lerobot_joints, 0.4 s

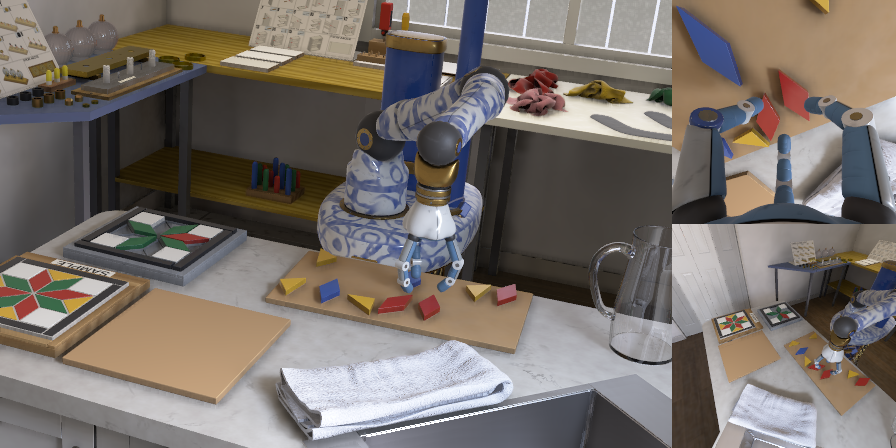R joints -64 57 -72 77 54 82 -39, 543 240 67, 0 -1 -100, 84 55 -1, 54, tips 0 -35 147, 30 17 147, -31 18 147. Torso joints 523. Base. Camera 2135 602 789, -88 -29 -36, -34 94 7
{"j1.pos": -63.9, "j2.pos": 57.4, "j3.pos": -72.1, "j4.pos": 77.5, "j5.pos": 53.5, "j6.pos": 82.2, "j7.pos": -39.0, "grip.pos": 38, "thumb_x.pos": 0.0, "thumb_y.pos": -35.2, "thumb_z.pos": 146.7, "index_x.pos": 30.2, "index_y.pos": 17.3, "index_z.pos": 146.6, "middle_x.pos": -30.5, "middle_y.pos": 17.9, "middle_z.pos": 146.6, "t1.pos": 523.1, "forward.pos": 0.0, "left.pos": 0.0, "turn_left.pos": 0.0}

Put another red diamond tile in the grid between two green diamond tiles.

{"j1.pos": -64.1, "j2.pos": 59.6, "j3.pos": -70.5, "j4.pos": 77.2, "j5.pos": 55.5, "j6.pos": 80.1, "j7.pos": -38.9, "grip.pos": 38, "thumb_x.pos": 0.0, "thumb_y.pos": -35.3, "thumb_z.pos": 146.7, "index_x.pos": 29.8, "index_y.pos": 17.8, "index_z.pos": 146.5, "middle_x.pos": -30.7, "middle_y.pos": 17.9, "middle_z.pos": 146.6, "t1.pos": 522.9, "forward.pos": 0.0, "left.pos": 0.0, "turn_left.pos": 0.0}
